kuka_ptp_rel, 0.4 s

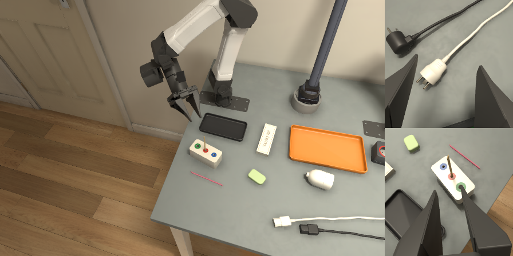R joints -59 -12 135 72 40 70, 272 -346 138, 57 54 -62, 70 -72 2, 30. L joints -43 -32 147 43 51 109, 308 340 117, 64 -26 -72, -53 -83 -16, 75. Camera 748 -175 744, -57 -22 -80, -30 95 -5

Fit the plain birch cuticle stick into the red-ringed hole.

END
